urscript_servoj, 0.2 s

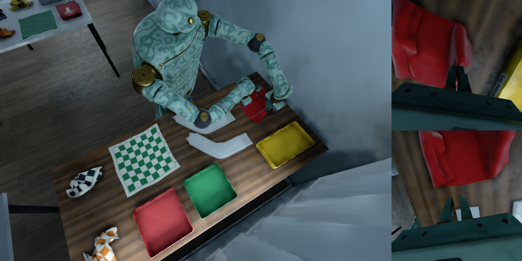R joints 85 1 -86 81 -133 94 -12, 471 108 86, 1 22 -97, 89 -44 -9, 16. L joints 97 17 -103 55 120 -96 -48, 631 181 70, -2 11 -99, 90 -43 -6, 6. Torso joints 257. Base. Camera 587 -554 1005, -24 35 -91, 83 56 0
servoj([1.4798, 0.0129, -1.4923, 1.4203, -2.3293, 1.6462, -0.2096]) # right
rq_move(218) # right
servoj([1.6937, 0.3009, -1.8058, 0.9602, 2.0974, -1.6799, -0.8377]) # left
rq_move(241) # left
set_torso([0.257])
set_base([0.000, 0.000, 0.0000])

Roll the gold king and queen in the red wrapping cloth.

servoj([1.7436, 0.4326, -1.7917, 1.1667, 2.1142, -1.6809, -0.7743]) # left
rq_move(245) # left
set_base([0.000, 0.000, 0.0005])
